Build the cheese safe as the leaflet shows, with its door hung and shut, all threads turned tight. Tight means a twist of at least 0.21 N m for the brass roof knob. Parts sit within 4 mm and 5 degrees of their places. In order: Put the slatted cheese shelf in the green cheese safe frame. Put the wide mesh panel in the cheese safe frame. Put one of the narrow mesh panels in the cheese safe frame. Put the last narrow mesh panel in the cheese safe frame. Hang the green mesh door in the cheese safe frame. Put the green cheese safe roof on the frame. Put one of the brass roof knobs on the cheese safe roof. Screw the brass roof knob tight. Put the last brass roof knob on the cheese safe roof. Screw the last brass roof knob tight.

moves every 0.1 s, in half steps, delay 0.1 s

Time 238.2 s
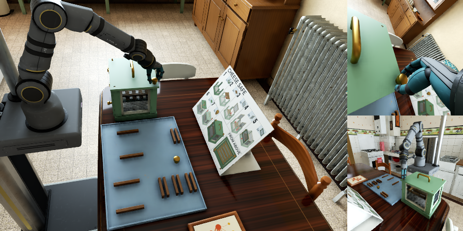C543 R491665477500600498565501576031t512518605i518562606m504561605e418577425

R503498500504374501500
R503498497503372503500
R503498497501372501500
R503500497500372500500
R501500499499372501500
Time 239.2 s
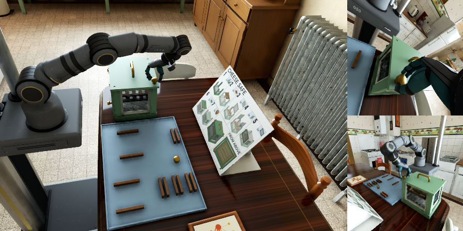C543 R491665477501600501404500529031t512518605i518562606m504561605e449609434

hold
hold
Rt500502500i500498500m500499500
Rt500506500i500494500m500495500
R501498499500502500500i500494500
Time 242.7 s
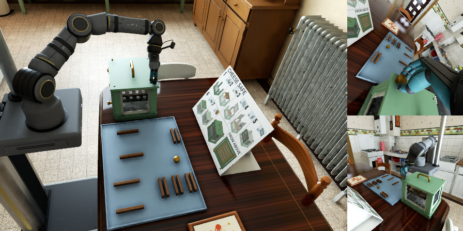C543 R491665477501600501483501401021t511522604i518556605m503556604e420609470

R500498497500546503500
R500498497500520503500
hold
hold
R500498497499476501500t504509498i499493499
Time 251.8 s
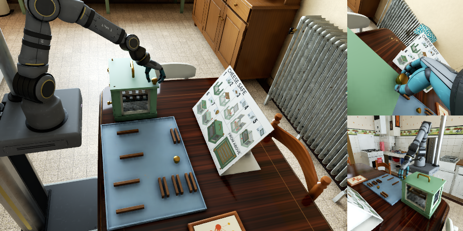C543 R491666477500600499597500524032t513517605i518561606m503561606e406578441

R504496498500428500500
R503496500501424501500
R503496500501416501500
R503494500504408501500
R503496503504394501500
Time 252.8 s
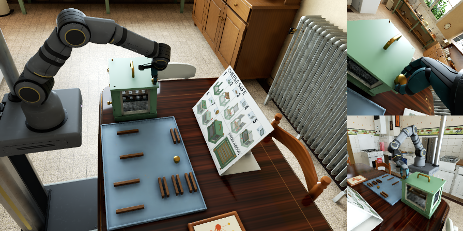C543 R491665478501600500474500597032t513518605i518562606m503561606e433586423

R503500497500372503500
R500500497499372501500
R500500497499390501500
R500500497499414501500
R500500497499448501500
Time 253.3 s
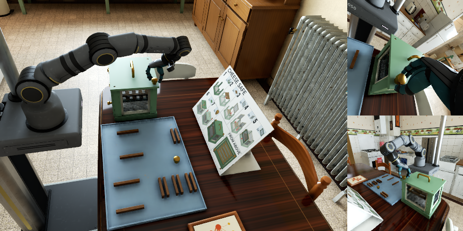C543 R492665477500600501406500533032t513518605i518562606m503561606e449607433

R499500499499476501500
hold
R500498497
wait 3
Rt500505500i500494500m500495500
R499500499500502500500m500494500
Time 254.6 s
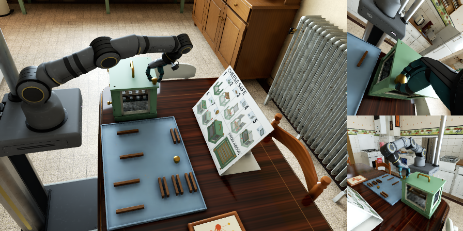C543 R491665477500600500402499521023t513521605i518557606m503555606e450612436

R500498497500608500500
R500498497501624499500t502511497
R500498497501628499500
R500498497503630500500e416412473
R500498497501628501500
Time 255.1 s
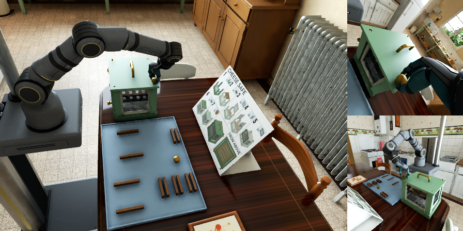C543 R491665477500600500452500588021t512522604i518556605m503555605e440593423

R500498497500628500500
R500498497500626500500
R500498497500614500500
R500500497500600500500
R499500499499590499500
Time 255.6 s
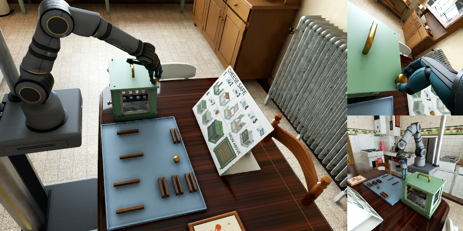C543 R491666477500600500549500587021t512522604i518557605m503555605e420578424

R499500499499580499500
R499500499501572499500
R499500499500566500500
R499500499499568499500
R500500500497580500500
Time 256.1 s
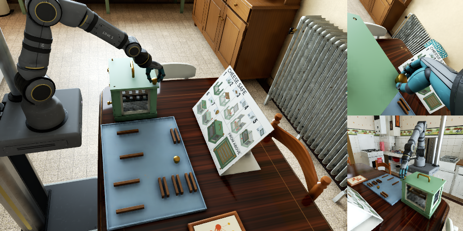C543 R491666477500600501591500541021t513523604i518557605m503556605e410576433

R500498500497590500500
R501498499496604499500
R501498499497616497500
R500498500497624497500
R501498501497628497500
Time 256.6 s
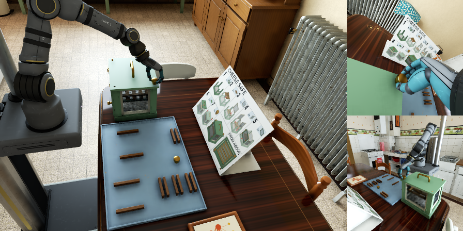C543 R491666477499600501597501477021t513523604i518557605m503555605e401584454

R501498501497628500500
R500498500499628501500
R501498499500626500500
R501498499500626500500
R501498499500612500500
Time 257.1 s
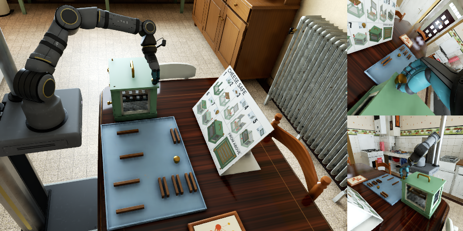C543 R491666477500600500520500402021t513523604i518557605m503555605e413604470

R501498499500590503500
R501498499500558503500
R500498497501528501500
hold
hold
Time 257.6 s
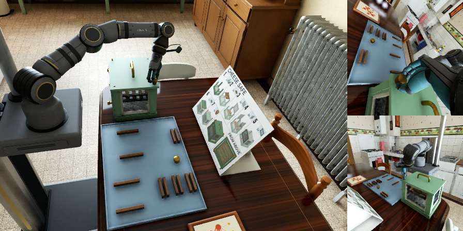C543 R491666477500600499457499410021t512523604i518557605m503555605e431616466

R500498500501496501500m501498500
R500498500500478500500t501505499i500495499m500499500
R501498499500452500500t500499500i500501500m499500500
R501498499500418500500m500501500
R501498499500390500500t499498500i500501500m500502500
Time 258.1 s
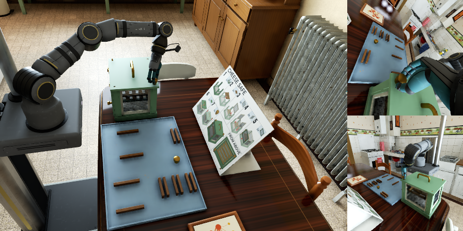C543 R491666478500600499469499405022t513522604i518558606m503556605e428614468

R500498497500376500500t499498500i500501500m500502500
R500498497500370500500t500497500i500502500m500502500
R500498497500370500500t500498500
R500498497500370500500m501502500
R499500499501370499500t500499500m501502500
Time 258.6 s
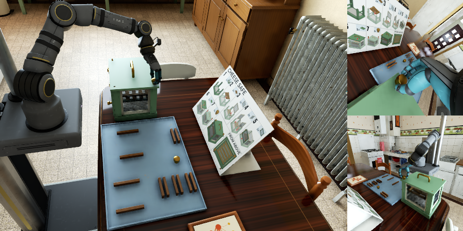C543 R491665477499600500559500419028t513519604i518560606m503559605e406595466

R499500499501372499500
R499502499500382500500
R499500499500392500500
R501500499501402501500
R501496499503414500500
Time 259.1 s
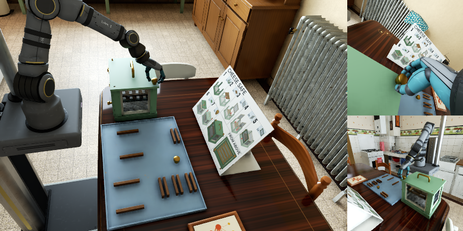C543 R491666477499600499600501503030t513518604i518561606m504561605e404579445

R503494497501424499500e538488431
R501494499501428499500
R503496500501422499500
R504496498503412500500
R503494500503404500500
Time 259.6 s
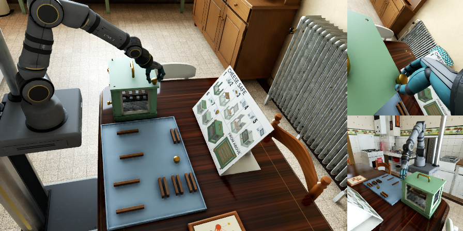C543 R491666477500600498578502562030t513518604i518561606m504561605e414576429

R503496500504392501500
R501496501504380501500
R503498500504372501500
R503498497501370501500
R503500497501370501500
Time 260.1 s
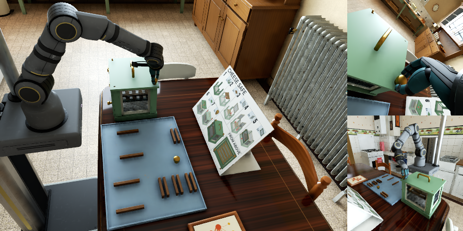C543 R491665478501600499502501600030t513518604i518561606m504561605e429584422

R503500497500372500500
R501502499500372500500
R500502497499376501500
R500502497499394501500
R500500497499420501500
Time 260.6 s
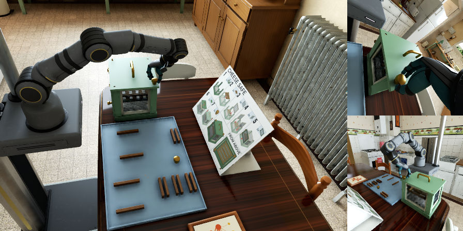C543 R491665478501600501415501553030t513518604i518561606m504561605e447603430

R500498497499452501500
hold
hold
R499500499
hold
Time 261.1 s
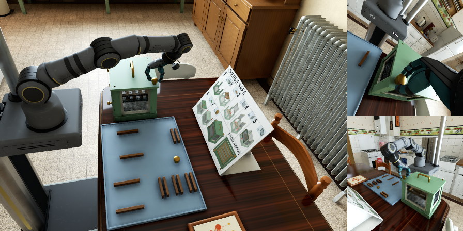C543 R491665477500600500402500518030t513518604i518561606m504561605e450613437

hold
Rt500502500i500496500m500497500
R501498499500502500500t500504500i500494500m500495500
R501498499500504500500i500494500m500495500
R500500497500508500500t500504501i500499500m500495500
R500500497500526500500t500501500i500496499m500500499
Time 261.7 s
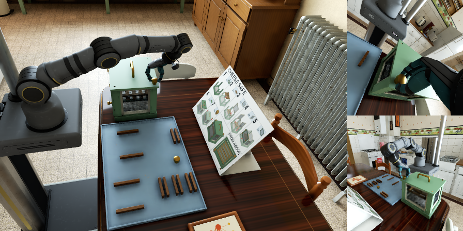C543 R491665477500600500402500519024t513521604i518558606m504557605e450613437

R501500499501550499500t501506499i500493498m500499499
R501500499501584499500t501508498i500492498
R501498499500608500500t501509498m500498500e457412443
R501498499500624500500t501509498i499492498m500497500
R500498500500628500500t502511497i499491497m500497499
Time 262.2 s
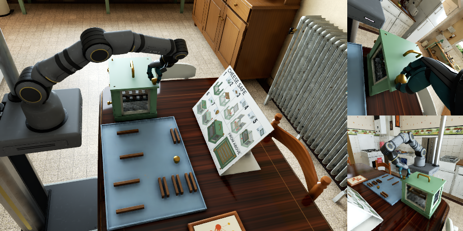C543 R491665477500600499428501569022t512522604i519556606m503556605e446601428

R501498499501628499500
R501498499501628499500i499492498
R500498497501628499500
R500498497500626500500
R500500497500614500500
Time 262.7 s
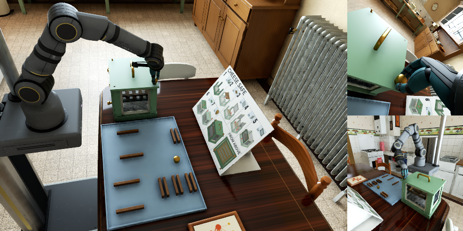C543 R491665477500600499524501597021t512522604i518556605m503555605e428582422

R500500497500602500500
R500500497499590499500
R500500500499580499500
R500500500499572499500
R500500500500568500500
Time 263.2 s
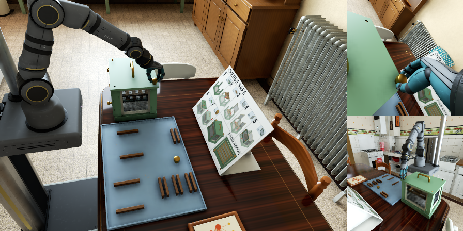C543 R491666477499600500585501553021t512523604i518557606m503555605e413576429

R501502499499574499500
R501502499497586500500e452524598
R501500499496598499500
R501498499496610499500t503509497i499490497
R501498499494620497500
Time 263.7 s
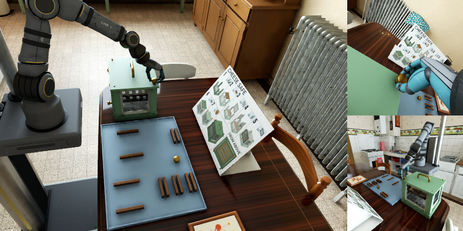C543 R491666477498600502599502488021t512523604i518557606m503555605e403579447

R501498499496626499500
R500498500497628500500
R500498500497628500500
R500498500499628501500
R500498500499626501500
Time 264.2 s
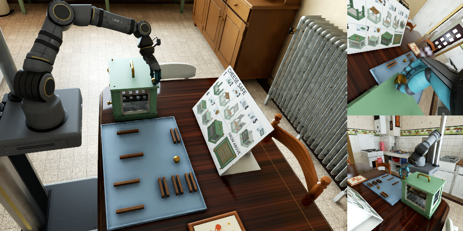C543 R491666477500600501541500409021t513521604i518556605m503555604e406597468

R500498500500622500500
R500498500499604501500
R501498499500578503500
R501498499501546501500
hold
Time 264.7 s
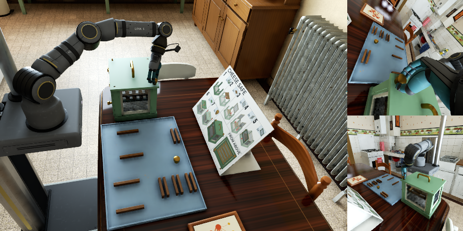C543 R491666477500600500460500408021t513522604i518556605m503555605e428615468

hold
hold
R501498499500476500500t501508499i499493499m500499500
R501498499500450500500t500503500i500498500
R501498499500422500500t500499500i500501500m500501500
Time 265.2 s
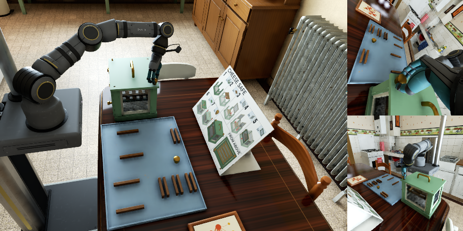C543 R491666477500600500460500409021t513522604i518556605m503555605e429615467

R501498499500404500500m500501500
R501498499500394500500t500498500i500501500m500502500
R500498497500390500500t500498500i500502500m500502500
R500498497500390500500e417430477
R500498497499390499500i500502500m500502500
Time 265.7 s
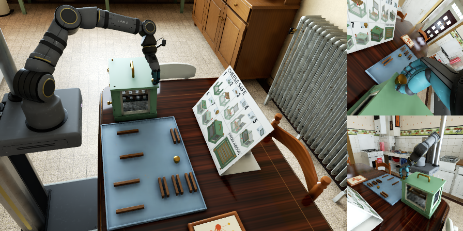C543 R491665477499600501540501408027t513519604i518559606m503558605e411601469

R501500499499390499500m500503500
R501500499500390500500t500499500
R501500499500390500500
R500500497501392499500
R500500497501400499500
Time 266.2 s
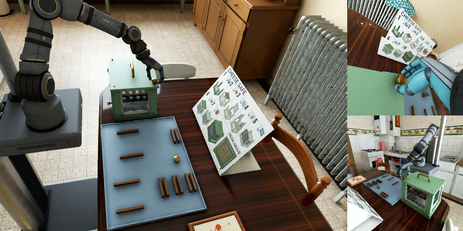C543 R491666477499600499596501473030t513518604i518561606m503561605e401585457

R500500497501408501500
R501498499501418501500
R503496497501426499500
R504494498501444499500
R503494497501468499500
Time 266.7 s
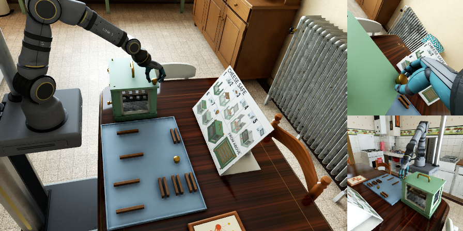C543 R491666477500600499591500541030t513518604i518561606m503561605e409577436

hold
R500500500
hold
hold
hold
Rt500501500i500496499m500498500
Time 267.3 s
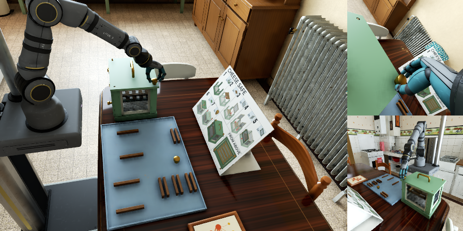C543 R491665477501600499587500549030t513518604i518561606m503561605e411576432

R501500499501502501500t500504500i500493499m500495500
R501500499500504500500i500494500
R501500499500508500500i500498500m500495500
R499500499500526500500t499500500m501500500
R500502497500548503500t500504500i500496499m501500500
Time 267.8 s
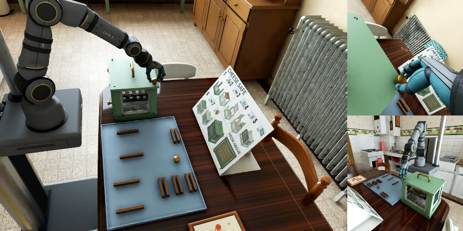C543 R491665477500600500589500545024t513520604i518556606m503555605e411576432

R500502500499570501500t501509498i499493498m500499499
R501500499499586499500t501511498i499492498m500497499
R503496497498578496500i499492498
R503496497500560497500m500497499
R503498497500544500500
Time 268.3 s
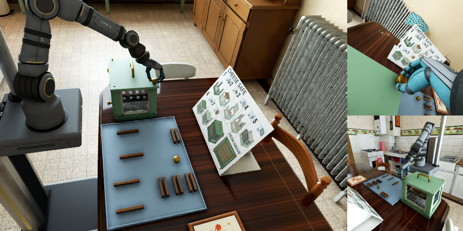C543 R491666477500600500600500492022t512522604i518556605m504556605e403580447

R501498499500538500500
R500498497499536499500
R500498497499538499500i499493498
R501498496500556500500t501506499i500495499m500499500
R503498497500580500500
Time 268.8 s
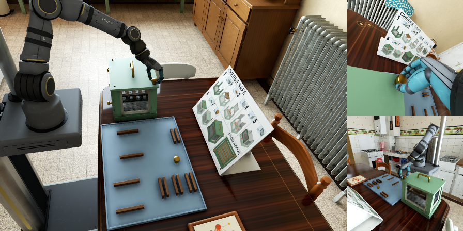C543 R491666477500600500592500461022t512522604i518556605m503556605e401585456

R503498497500598500500t501506498
R500500497500606500500t501507498
R500500497500608500500t502509497i499495498
R500498497500608500500t502510498i499494498m500498499
R500498497500596503500t502511498i499493498
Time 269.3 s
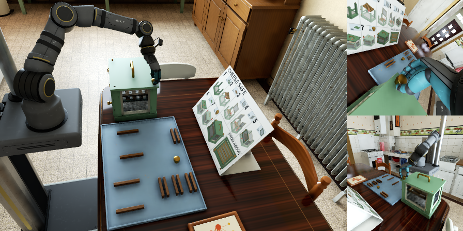C543 R491666477500600500535500406022t512521604i518556605m503556605e408599468

R500498497500580503500t502510498
R500498497501554501500t502512497i499491498m500496499
Rt502511497
Rt503510498i499492498
Rt502508498i499493498m501498499
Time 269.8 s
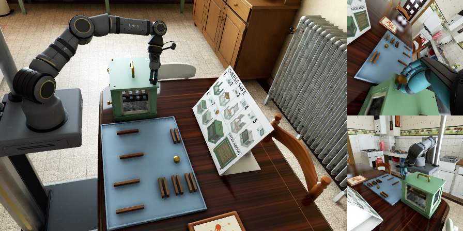C543 R491666477500600500488500401021t512522604i518555605m503555605e422610469

hold
Ri500494499m500498500
R499498499500484500500t501504499i500497499m500499500
R499498499500460500500t500500501i500501500m499500500
R500498497500436500500t500499500m500501500
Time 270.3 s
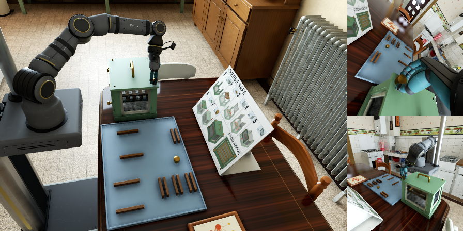C543 R491666477500600500494500400022t513521604i518556606m503555605e421609469

R501498499500420500500t499498500i500501500m500502500e431450501
R501500499500412500500i500502500m500503500
R501498499500410500500t499497500i500503500m500504500
R500498497500408500500t500498500i500503500
R499498499500408500500
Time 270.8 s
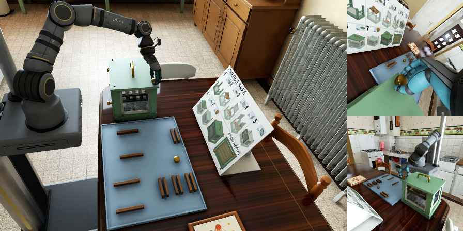C543 R491665477499600500556500417029t512518605i518559606m503559605e407598468

R499500499500416500500m500501500
R500500500501426499500
R501500499501450499500
R501500499501474499500
hold
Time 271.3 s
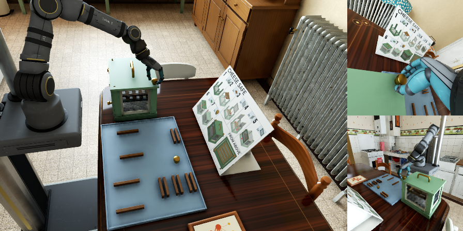C543 R491666477500600500592500461031t512517605i518561606m503561605e401586457

hold
R501498499
hold
hold
hold
R503500497
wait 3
Rt500505500i500495500m501496500
R501498499500502500500t500510500i500489500m501491500
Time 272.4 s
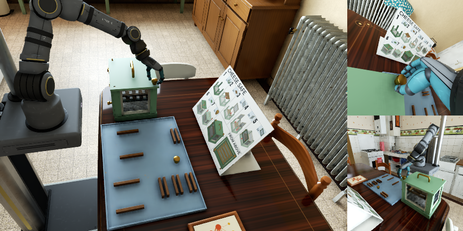C543 R491666477500600500593500463031t512517605i518561606m503561605e401585457

R501498499500504500500t501504500i500497500m500499500
R501498499500508500500t501512497i499493498m500498499
R500500497500526500500t503522492i499487494m500496497
R501500496500548500500t503527489i499482493m500492497
R503498497500562500500
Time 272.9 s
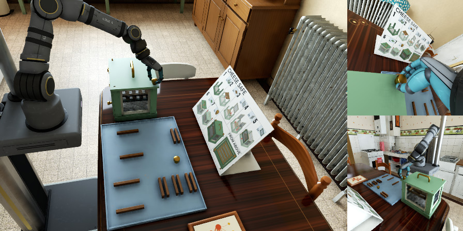C543 R491666477500600500588500453020t512523604i518556605m504556604e401586458

R503498497500564500500t504527489i499481493m500492497
R501498496500564500500
R501498496500566500500
R501498496499566501500t506527489i497482493
R501498496499566501500
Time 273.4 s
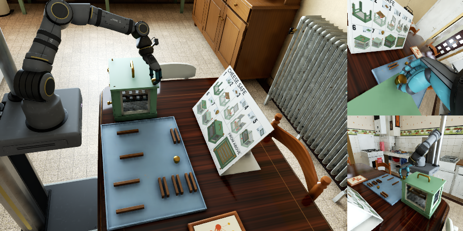C543 R491666477500600500553500415019t509523604i521554605m503555604e405596467

R501498496501566501500
R500498494500566500500t509527489
R500498494500566500500
R500498494500564500500
R500498494501550501500
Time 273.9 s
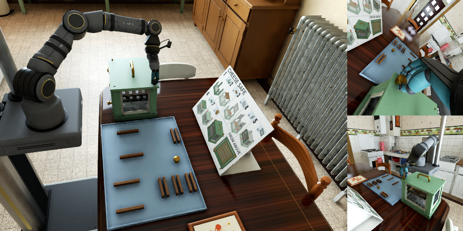C543 R491666477500600500503500400019t508523604i520554605m503555604e416606470

R498498496501536501500t511528489
R498498496500526500500
R498498496500524500500
R498498496500524500500t513528489
R498498496501522501500
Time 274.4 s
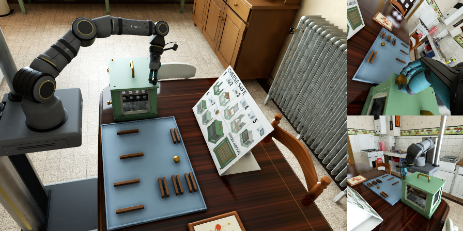C543 R492666477500600500477500403019t507523604i520554605m503555604e424612469

R498498496501516501500t515528488
R500498497500500500500
hold
hold
hold
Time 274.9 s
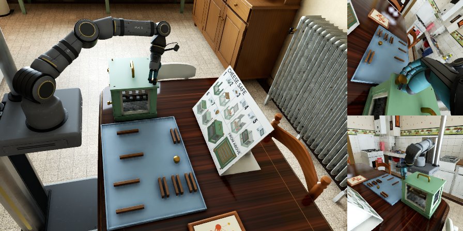C543 R491666477500600500473500404019t508524604i520554605m503555604e426613468

Rt516528488i497482493
Rt514527489
Rt508514496i498491497m500496499
R500498497t499500500i500500499m500501500
Rt500499500i500501500
Rt500499500i500502500m500502500
Rt501499500i500502500m500502500
Rt501498500i500503500m500503500
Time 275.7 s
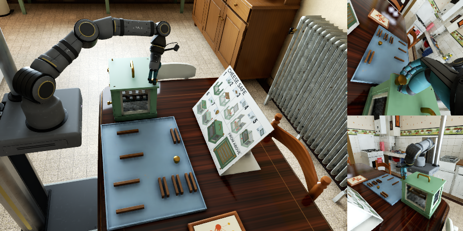C543 R491666477500600500472500404024t507521604i520557605m503557604e426613468

Rt503494500i499506500m500505500
Rt504495500i498504500m500503500
Rt504497500
Rt503500500i499501500
Rm501501500
hold
